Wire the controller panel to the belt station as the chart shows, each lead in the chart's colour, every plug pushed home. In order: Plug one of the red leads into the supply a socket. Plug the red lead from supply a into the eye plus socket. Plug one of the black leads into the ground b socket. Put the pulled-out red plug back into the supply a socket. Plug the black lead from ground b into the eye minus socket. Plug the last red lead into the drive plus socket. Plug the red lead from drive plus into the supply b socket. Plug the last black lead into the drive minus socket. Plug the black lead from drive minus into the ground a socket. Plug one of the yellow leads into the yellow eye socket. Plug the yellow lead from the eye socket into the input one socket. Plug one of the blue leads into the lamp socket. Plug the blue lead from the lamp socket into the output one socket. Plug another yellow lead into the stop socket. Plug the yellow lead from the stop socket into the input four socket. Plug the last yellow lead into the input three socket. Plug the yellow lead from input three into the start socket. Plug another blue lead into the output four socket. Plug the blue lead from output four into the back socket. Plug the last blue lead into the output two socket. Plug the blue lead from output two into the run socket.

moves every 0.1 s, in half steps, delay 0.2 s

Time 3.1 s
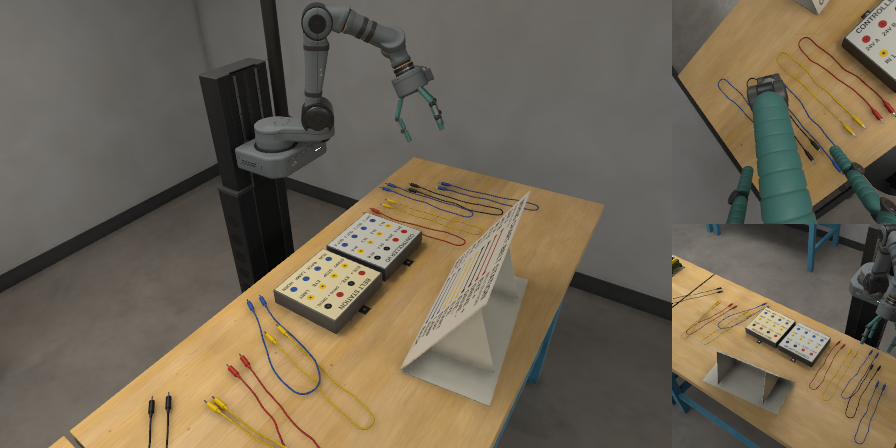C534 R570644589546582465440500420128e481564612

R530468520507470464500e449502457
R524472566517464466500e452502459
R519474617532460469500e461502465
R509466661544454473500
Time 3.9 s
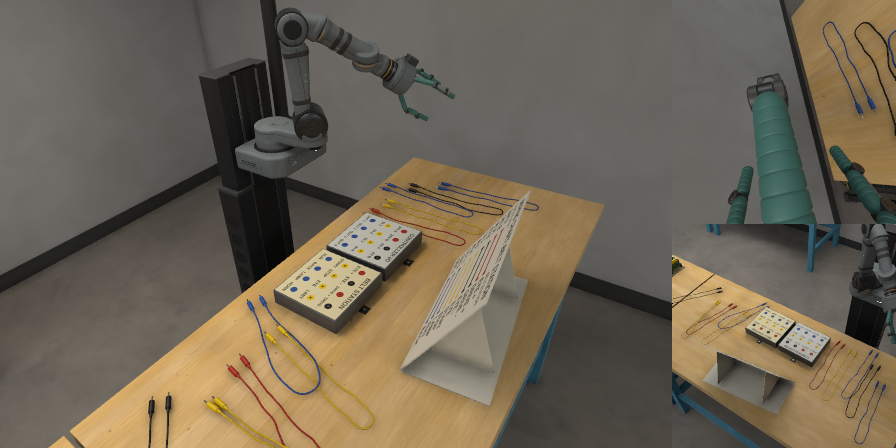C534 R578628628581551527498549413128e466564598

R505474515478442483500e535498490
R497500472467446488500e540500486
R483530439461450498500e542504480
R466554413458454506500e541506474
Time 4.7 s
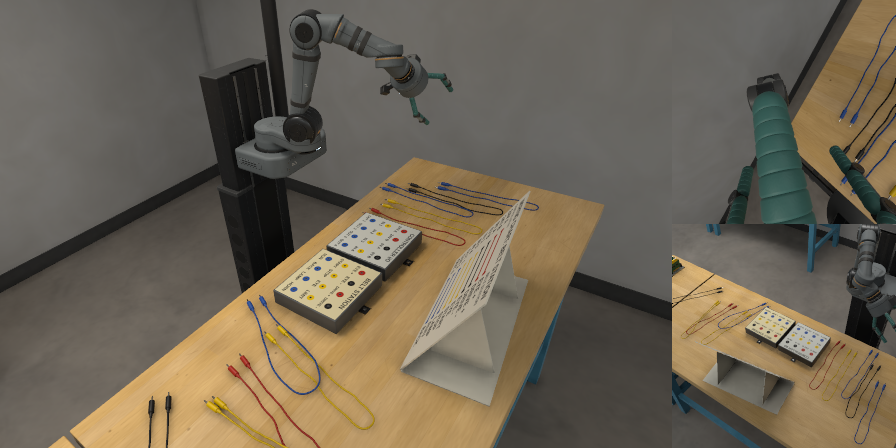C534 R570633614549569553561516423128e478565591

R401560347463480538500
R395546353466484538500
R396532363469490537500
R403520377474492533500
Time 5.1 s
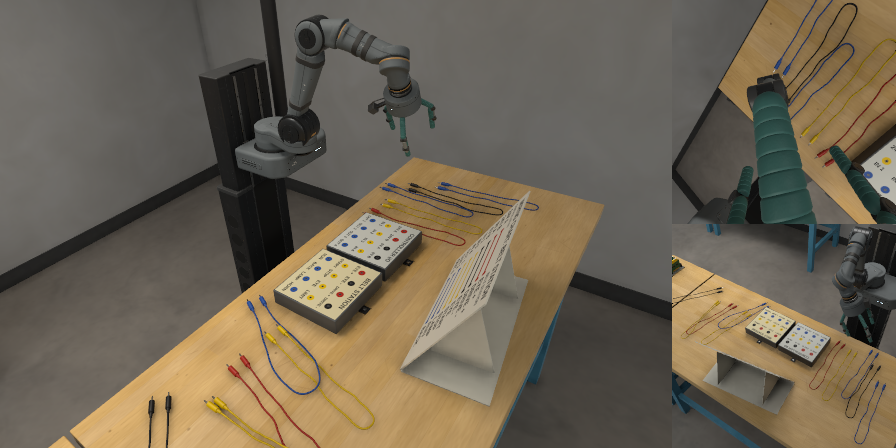C534 R545649578516592535572514432128e484567580

R411512394478494531500
R424506412481496528500
R440500435486498522500
R459498457490498515500
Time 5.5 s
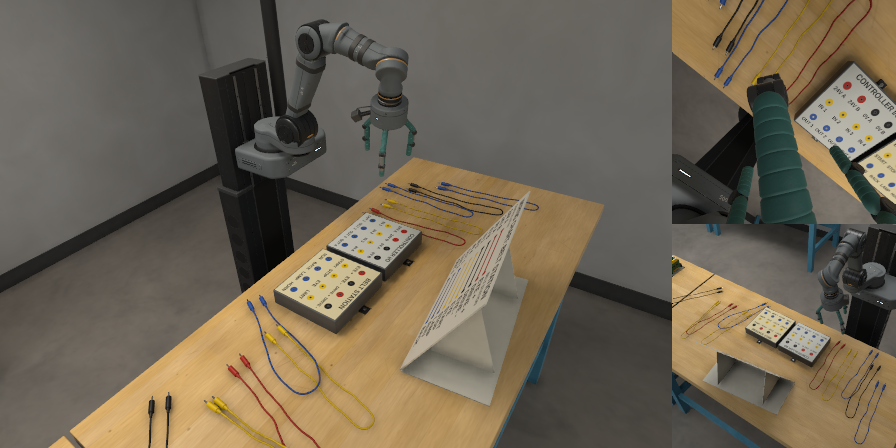C534 R525652554492598520571520432128e484569574

R478498476495498508500
R494500491
R500500500497500501500
R502500501
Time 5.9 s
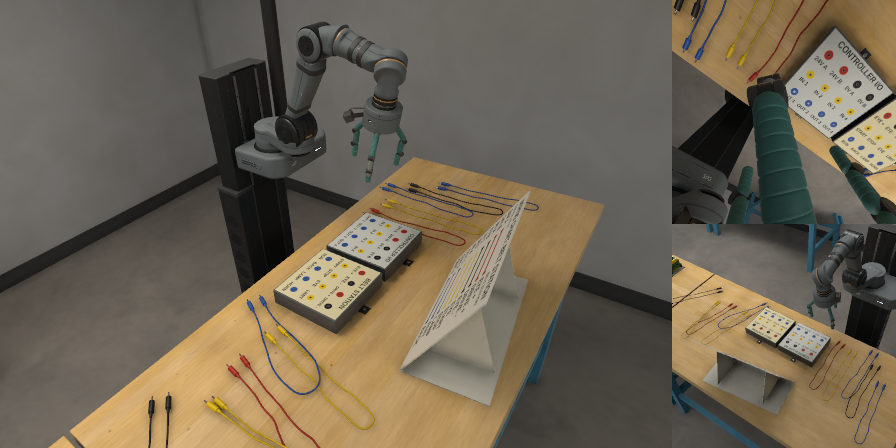C534 R519651547485598516570522432128e485570572

hold
hold
B500508500
B500522500
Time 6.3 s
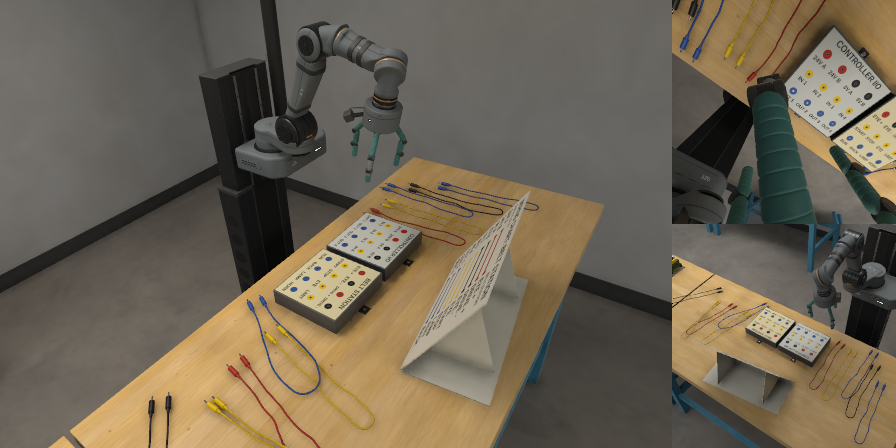C534 R519651547485598515570521432128e485570572

B500532500
R506500509 B500531500
B500519499
hold
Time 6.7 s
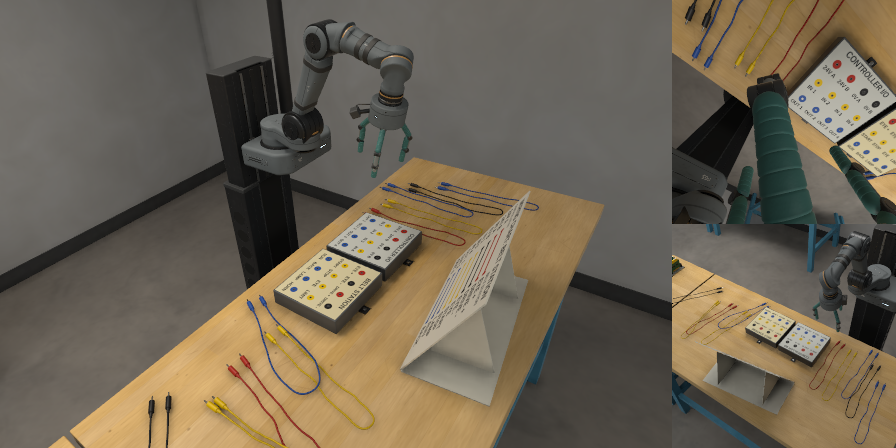C534 R526651557485598515570521432128e491570581

hold
hold
hold
hold
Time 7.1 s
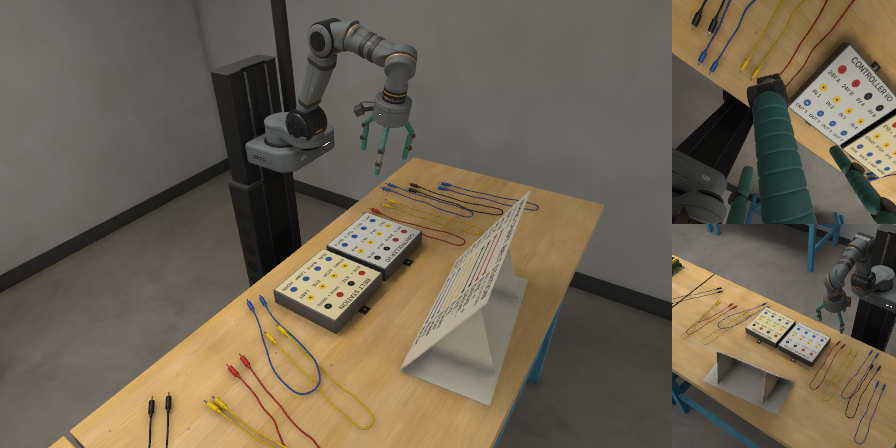C534 R526651557485598515570521431128e492569582

hold
hold
hold
hold
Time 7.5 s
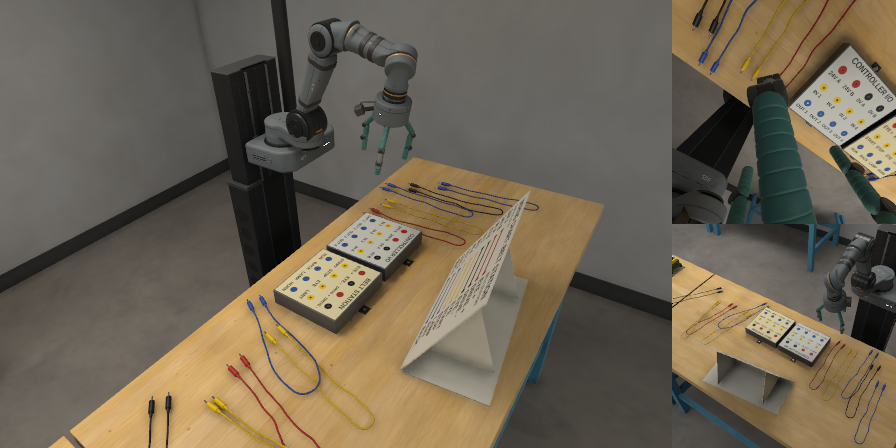C534 R526651557485598515570521432128e492569582

R500514500503500499460
R500532500506500499460
R501556498509500501460
R501574498511500502460
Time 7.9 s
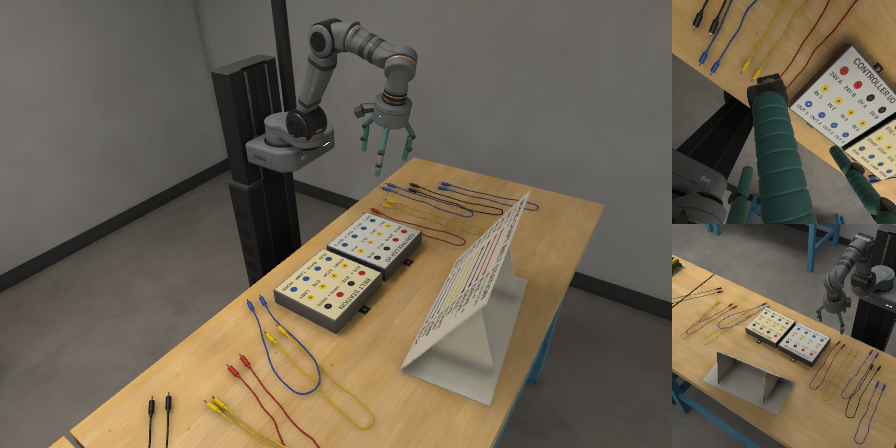C534 R526655558485597517570522432125e493570581

R502588497509500504460
R501592498508498505460
R503590499505498508460
R503582499499500509460
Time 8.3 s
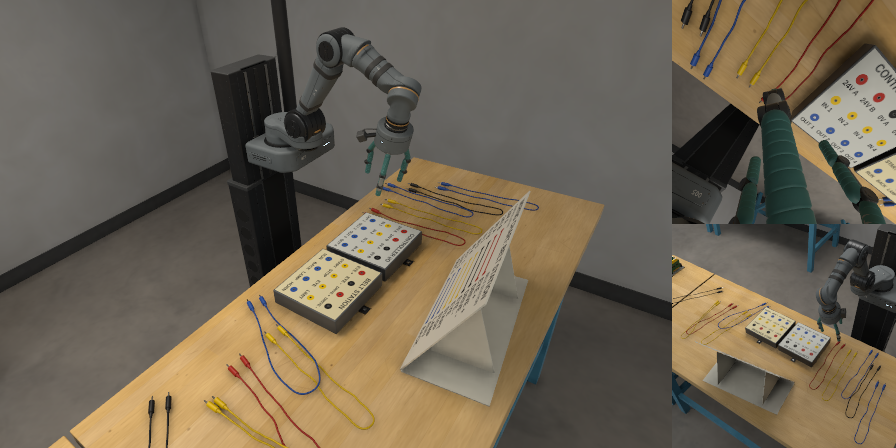C534 R527673557482595525569531435091e500576573

R502562501497500508460
R502538501498500506460
R501518498498500503460
hold
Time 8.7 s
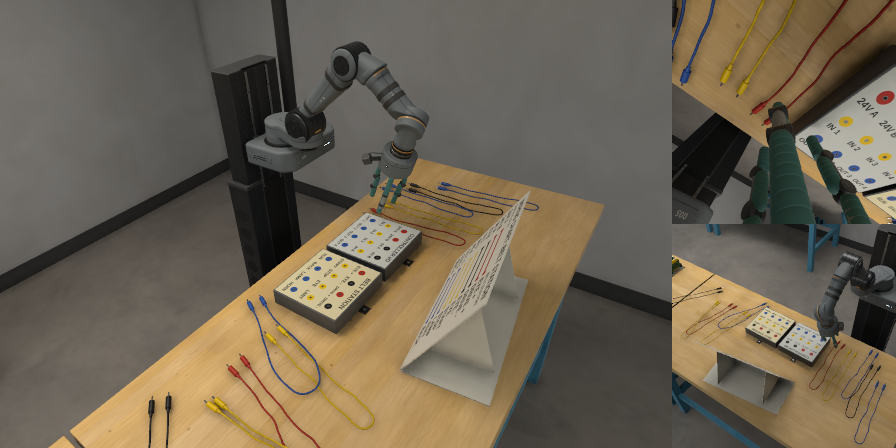C534 R527687557475594525567535435060e507582569

hold
hold
R493504507502500501500
R487512516502500504500
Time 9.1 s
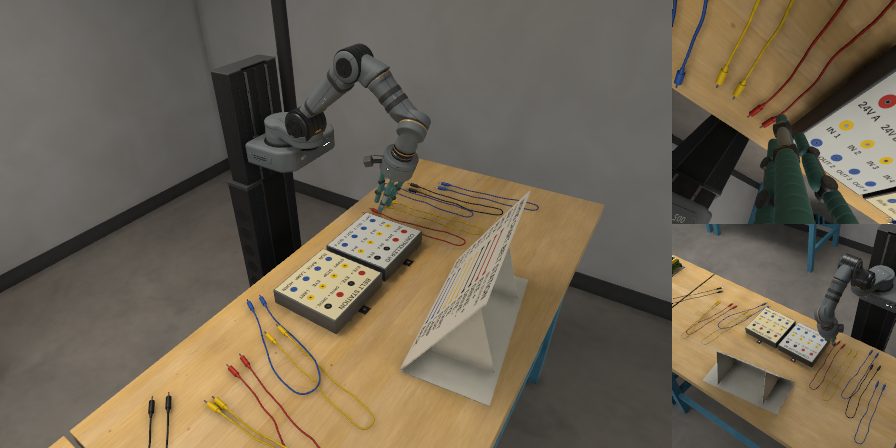C534 R527688557475594525567535435024e509584568

R481518521506502506500
R475522527507502507500
R474524526507502507500
R474524526507500507500
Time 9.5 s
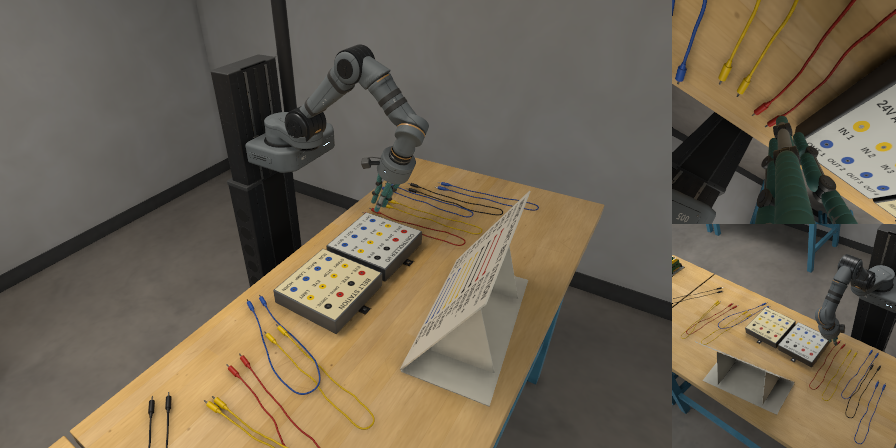C534 R524691561472592528565540435024e509585568

R476524525507500507500
R482524520506502506500
R491526511
R499526502
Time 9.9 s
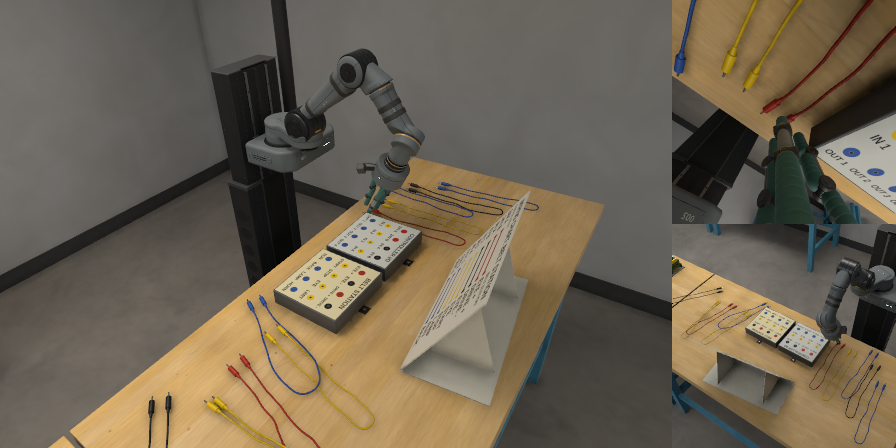C534 R518697567467588533562547437024e512588566

R501522498
R501518498
R500512500
R500508500
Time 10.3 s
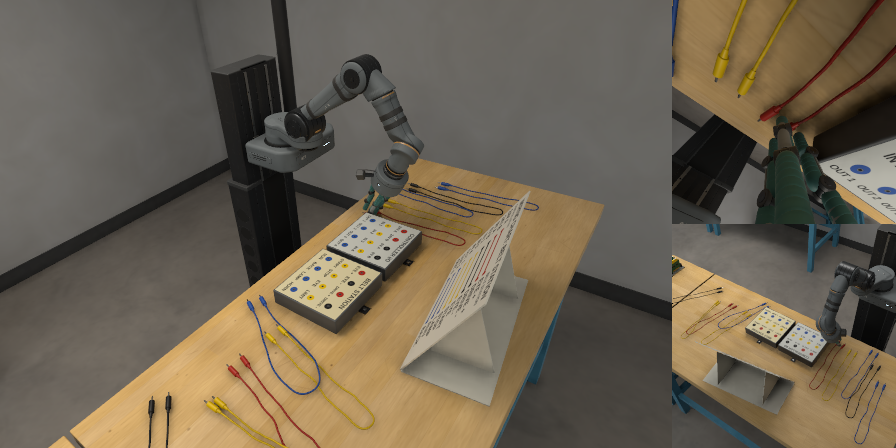C534 R518702567466588534562548437024e513591564

R500506500
hold
hold
R500506500500500500476
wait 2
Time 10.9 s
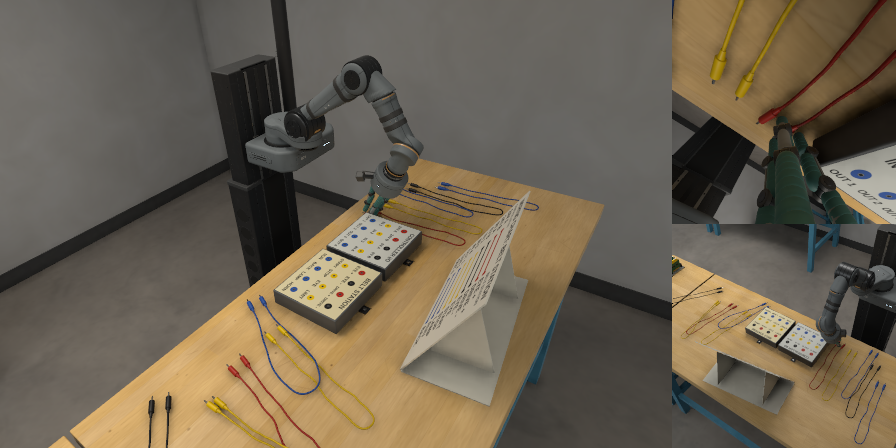C534 R518702567467588533562547437024e514591564

hold
hold
hold
hold
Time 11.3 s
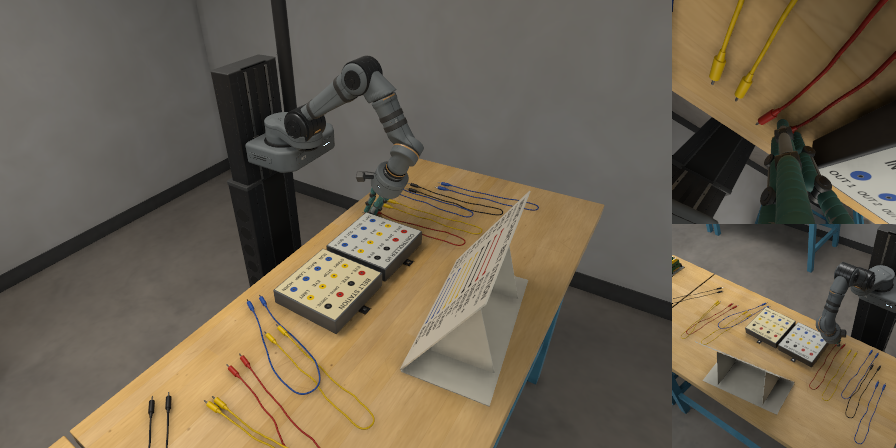C534 R518703567467588533562547437015e514591564

hold
hold
hold
R497492501
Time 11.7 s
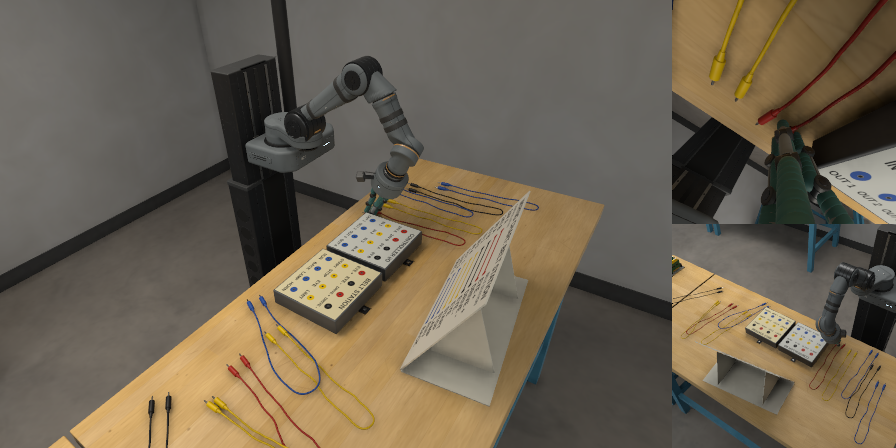C534 R518703567467588534562547437014e514591564

R495480504
R494462506
R493448507501498498500
R494444506502496494500
R494446501502494487500
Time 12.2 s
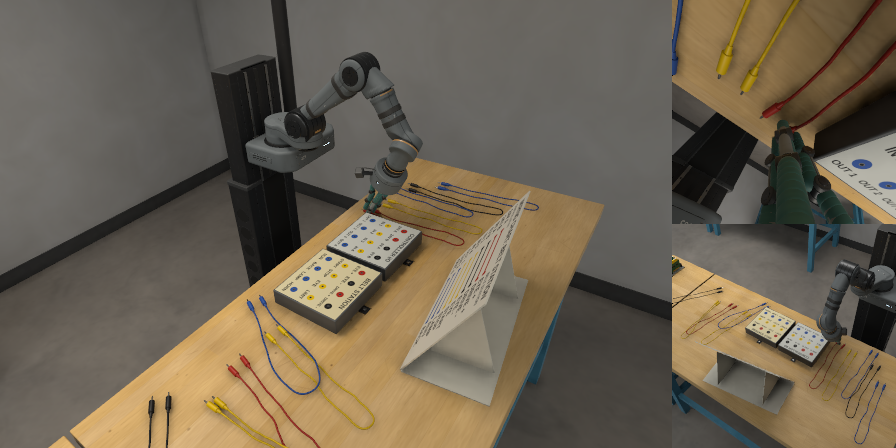C534 R517698568467588533562547437014e511588566

R498450496501492477500
R500454493501490469500
R501456491500490467500
R501456491501490465500
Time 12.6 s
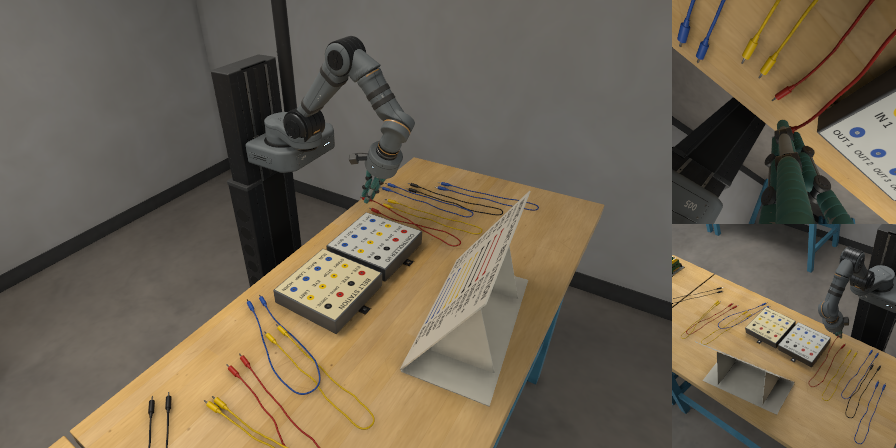C534 R516685568478593531572537441014e497575573

R502454489503490466500
R502452489503490466500e424480510
R502450489501492465500
R504450486502494463500
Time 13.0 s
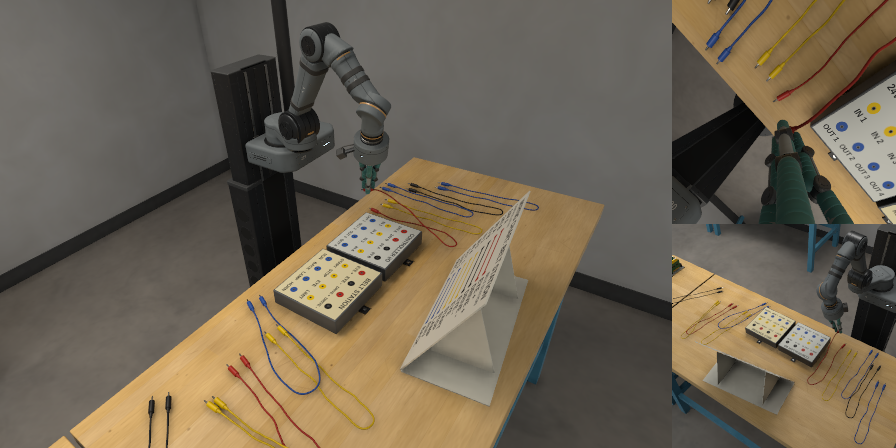C534 R517677566498595530582519446013e485570576

R509458479502494463500
R515470469499494466500
R522486455494494465500
R529496445490496465500
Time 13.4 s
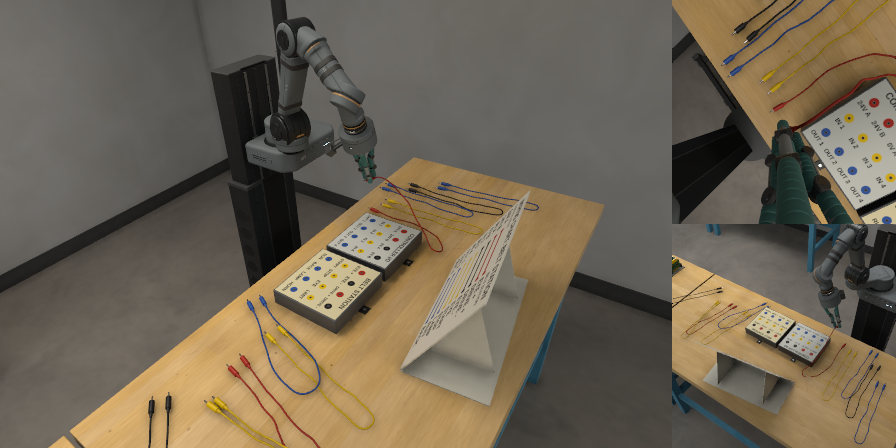C534 R518666563522592531587496451013e470567578

R531502441487496465500
R532504440486496467500
R532504440483496467500
R530504443480496468500
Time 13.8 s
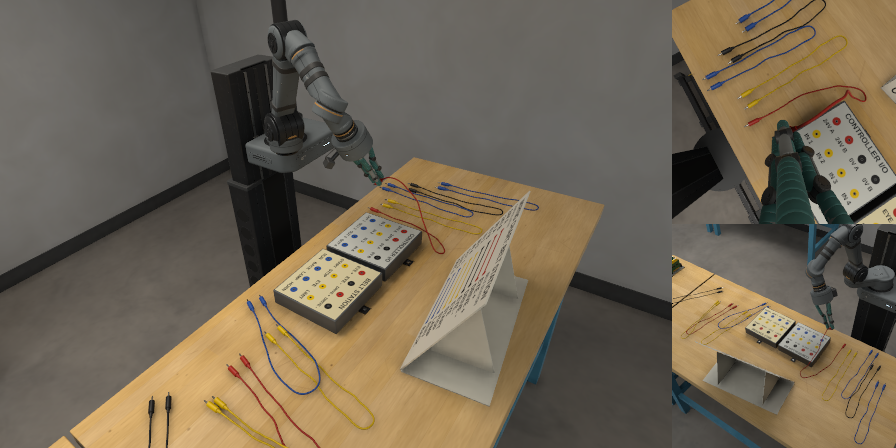C534 R524664550547584526584467456013e464569571

R529508448477494469500
R526512453476494470500
R523520460475494472500
R518528469474494474500
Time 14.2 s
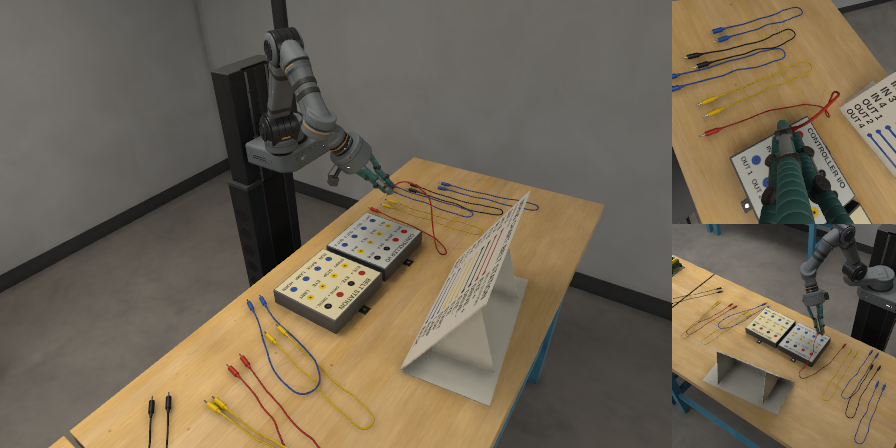C534 R531666538565574517575442467013e463572563

R511534483476492475500
R504538493476490475500
R502542497477490473500
R502542497479490474500
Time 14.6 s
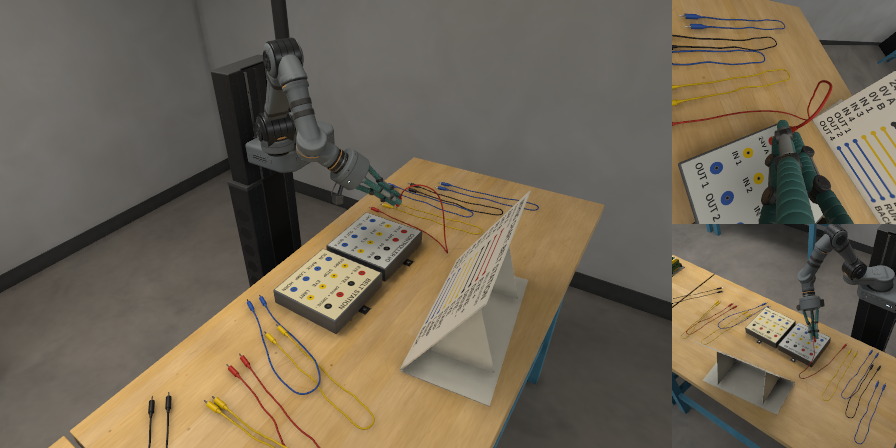C534 R534671532576564509564426481013e463576557

R509540494481490478500
R513536492487492484500
R515528491492496490500
R513518492
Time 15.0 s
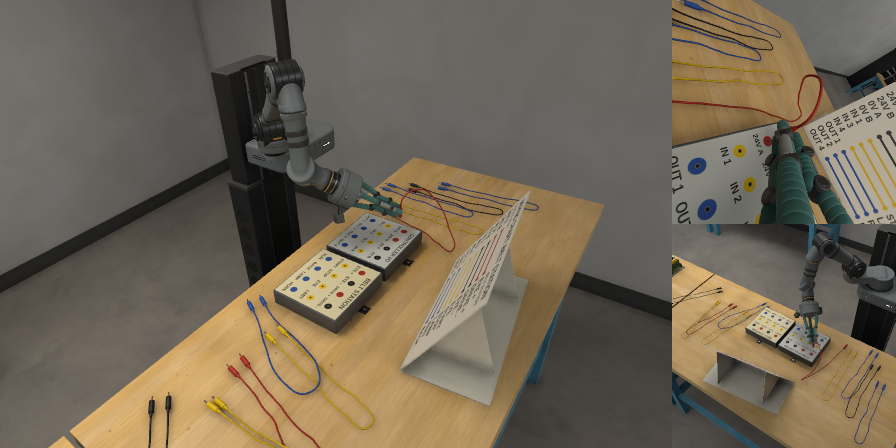C534 R535680531586550506550413499013e464587544

R507508497
hold
hold
R500500500
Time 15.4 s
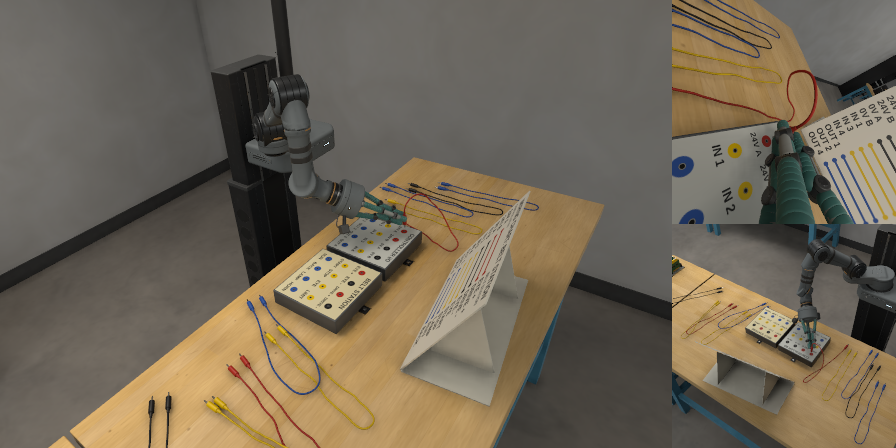C534 R538684529588546505546411503013e466593539

hold
R500502500501500503500
R500508500502500508500
R498512499502500511500
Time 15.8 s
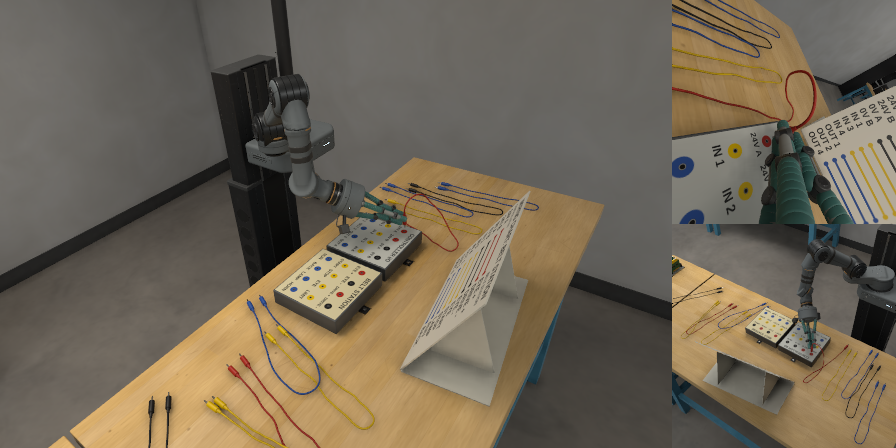C534 R538684529588547505547412503013e466593540

R498512499
R500510500
R500508500
R500508500
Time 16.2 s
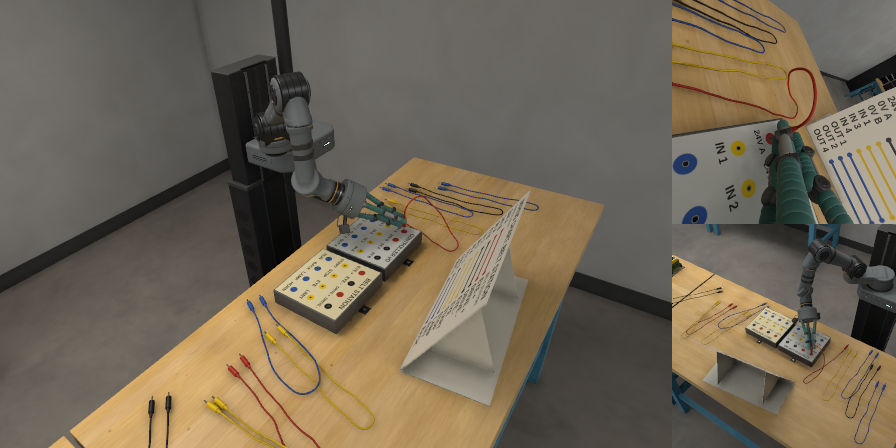C534 R537686529586551506551414502013e467592540

R500510500
R500508500
R500506500
hold
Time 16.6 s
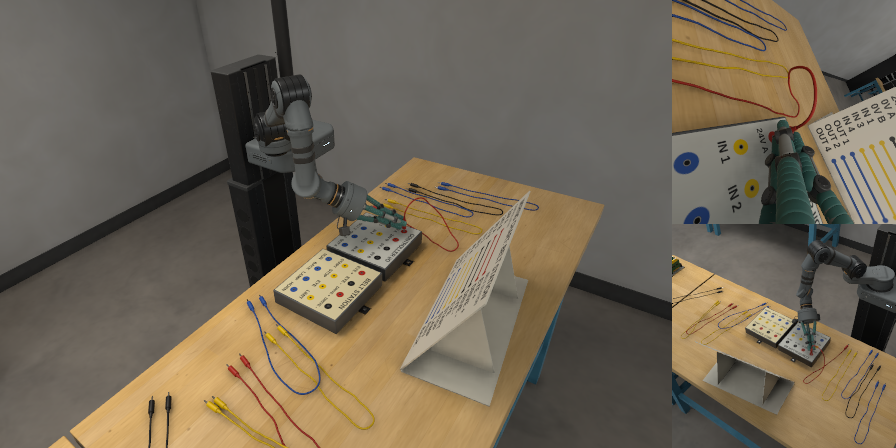C534 R537688529586551506551414502013e467594539

hold
hold
R500504500500500514500
R500504500500500526500
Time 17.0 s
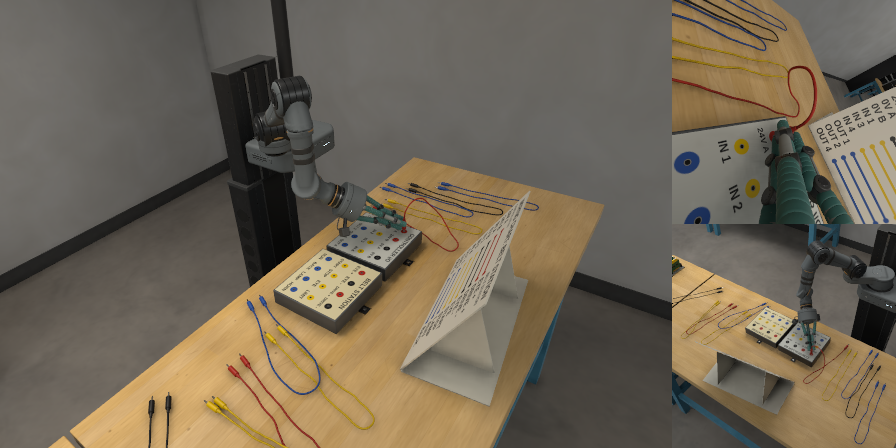C534 R537688529586551506551414502013e467594539

R500504500498500529500
R499502502496500531500
R499502502499500531500
R500502500499500528500
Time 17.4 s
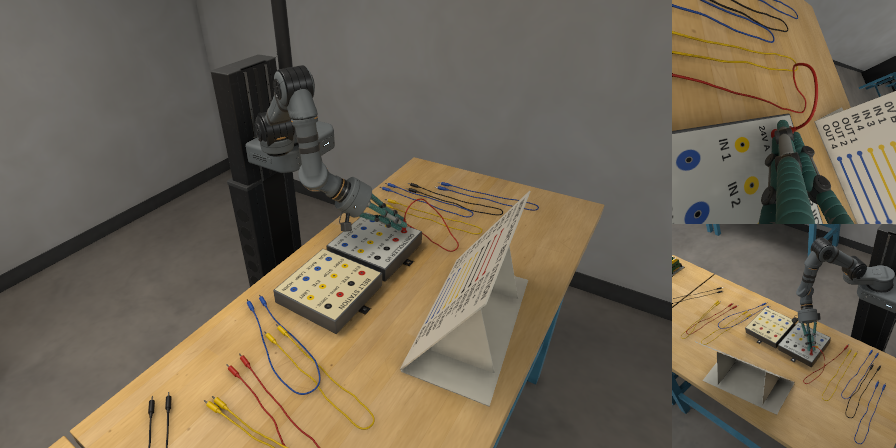C534 R538689529578563506563422503013e470588545

R500502500499500528500
R500504500499500528500
R500510500500500512500
R498518499499500497500
